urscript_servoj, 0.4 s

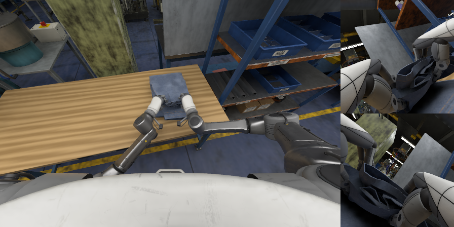R joints 41 42 -90 101 -51 -66 118, 609 -69 107, 71 18 -68, 67 16 73, 10, tips 15 28 135, 26 54 136, 7 55 137, -11 52 131. L joints 1 13 -36 101 -43 -16 57, 591 33 107, 66 -34 -67, -63 24 -74, 8, tips 15 -31 136, 26 -54 136, 8 -56 137, -11 -52 132. Torso joints 808. Base. Head 0 57. Camera 126 0 693, 54 0 -84, 0 -100 0
servoj([0.7227, 0.7326, -1.5742, 1.7681, -0.8819, -1.1581, 2.0524]) # right
rq_move(230) # right
set_thumb([0.015, 0.028, 0.135]) # right
set_index([0.026, 0.054, 0.136]) # right
set_middle([0.007, 0.055, 0.137]) # right
set_ring([-0.011, 0.052, 0.131]) # right
servoj([0.0214, 0.2242, -0.6222, 1.7601, -0.7513, -0.2754, 1.0023]) # left
rq_move(236) # left
set_thumb([0.015, -0.031, 0.136]) # left
set_index([0.026, -0.054, 0.136]) # left
set_middle([0.008, -0.056, 0.137]) # left
set_ring([-0.011, -0.052, 0.132]) # left
set_torso([0.808])
set_base([0.000, 0.000, 0.0000])
set_head([-0.0006, 0.9995])

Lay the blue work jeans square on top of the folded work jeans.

servoj([0.6836, 0.7248, -1.5826, 1.7500, -0.9647, -1.1849, 2.0807]) # right
rq_move(255) # right
set_thumb([0.017, 0.048, 0.130]) # right
set_index([0.023, 0.047, 0.133]) # right
set_middle([0.006, 0.048, 0.134]) # right
set_ring([-0.011, 0.051, 0.131]) # right
servoj([-0.0521, 0.1580, -0.5722, 1.7417, -0.8380, -0.1817, 0.9653]) # left
rq_move(255) # left
set_thumb([0.018, -0.052, 0.131]) # left
set_index([0.023, -0.045, 0.132]) # left
set_middle([0.006, -0.048, 0.133]) # left
set_ring([-0.011, -0.051, 0.132]) # left
set_base([0.000, 0.000, -0.0005])
set_head([-0.0006, 0.9983])
